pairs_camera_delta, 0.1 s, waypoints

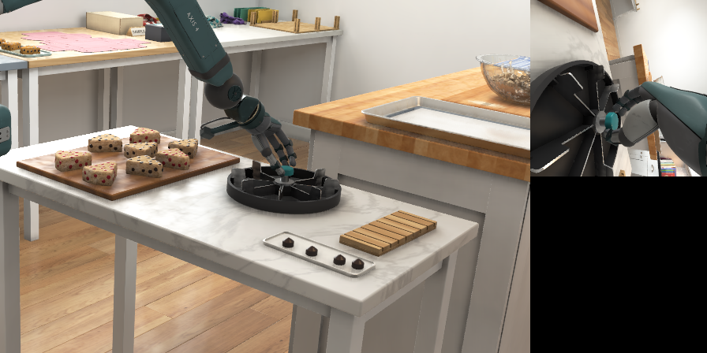R 40 -22 1661, 46 87 17, 33 -34 88, 39, tips 15 21 124, 24 75 125, 6 75 125. Base. Camera 534, 8 -95 -30

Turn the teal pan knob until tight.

position x=-1 y=+2 z=+0 rotation rx=-6.4 ry=-6.4 rz=-10.8 grip=+3 thumb thumb_x=+0 thumb_y=-2 thumb_z=+1 index index_x=+0 index_y=+1 index_z=+0 middle middle_x=+0 middle_y=+0 middle_z=+1 | base forward=+0 left=+0 turn_left=-0.1
